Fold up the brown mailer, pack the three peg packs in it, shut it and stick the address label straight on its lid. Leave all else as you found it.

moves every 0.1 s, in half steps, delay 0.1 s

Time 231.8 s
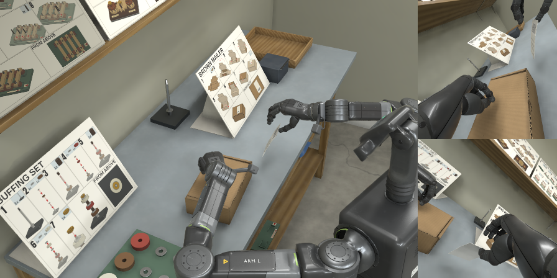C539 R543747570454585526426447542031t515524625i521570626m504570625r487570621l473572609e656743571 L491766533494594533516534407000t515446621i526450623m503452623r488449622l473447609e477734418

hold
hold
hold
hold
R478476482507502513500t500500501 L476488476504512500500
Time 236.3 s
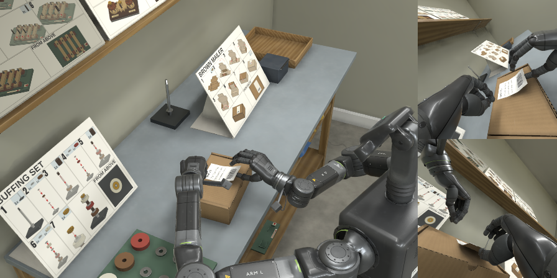C539 R508763534425545548467411531031t515524625i521570626m504570625r487570621l473572609e613777554 L479761526502591541495541409000t515448620i526449623m503452623r488449622l473447609e478733405

L534516569492508503500e498494578
L533528558493508501500e502498566
L527538543493506501500m499495502
L517536524
Rt500499501 L507524508
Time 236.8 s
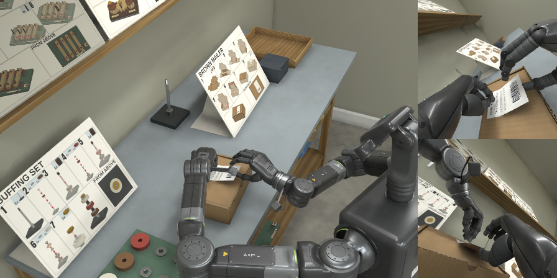C539 R508763534425545548467411531031t515524624i521570626m504570625r487570621l473572609e613777554 L486769541504594533489534406000t515448620i526449623m503452623r488449622l473447609e477733424

R503498499 L503516499
Rt500500501 L503516499
L503516499
L503514499t496510503
L504504497
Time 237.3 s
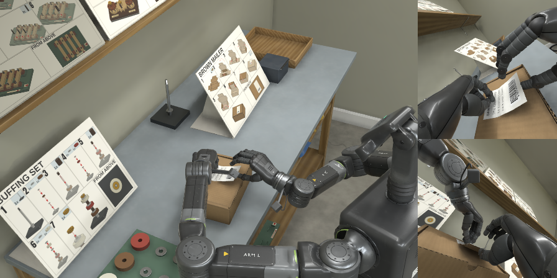C539 R508763534425545548467411531031t515523625i521570626m504570625r487570621l473572609e613777554 L486771541504594535489535407000t515448620i526449623m503452622r488449622l473447609e478735425

L512494495
L535492485m498496503
Rt499501499 L555494477
L543500482
L522510493
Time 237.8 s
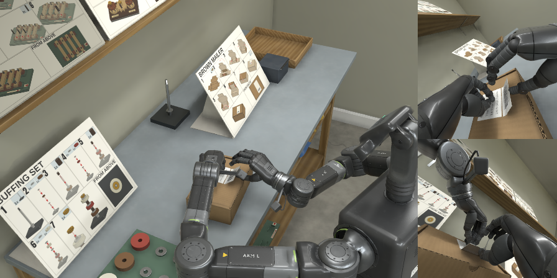C539 R507763535425545548467411531031t515523625i521570626m504570625r487570621l473572609e613777554 L494771538504594534489534407000t514451621i526449623m502450624r488449622l473447609e477734423

L505516498m500498501
L503520499t500492496i498507498m501502499
L503522499t503479488i496513495m501506497
Lt504473483i495516493m502509496
Lt504478486
